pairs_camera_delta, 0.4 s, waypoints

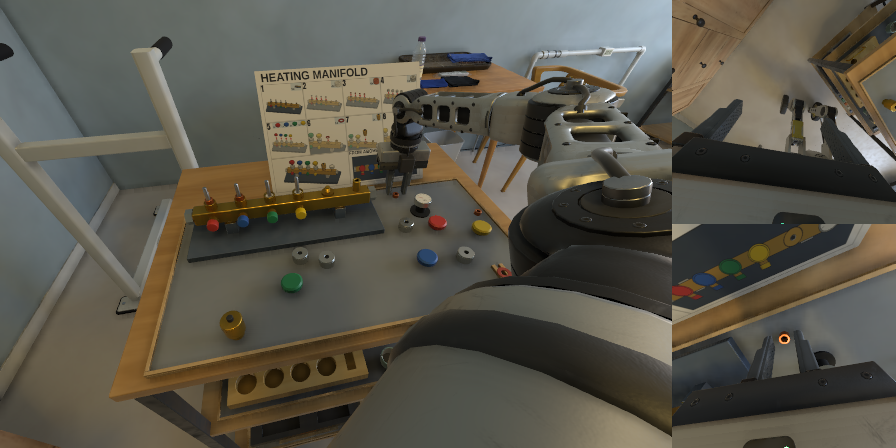R 154 -89 731, 0 73 69, 100 -5 6, 28. L -425 184 91, 0 73 69, 69 -50 53, 110. Base. Head -47 43. Camera 1269, 0 -73 -69

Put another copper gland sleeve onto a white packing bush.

R: position x=-1 y=+7 z=+6 rotation rx=+0.1 ry=+0.0 rz=+0.0 | L: position x=+0 y=+0 z=+0
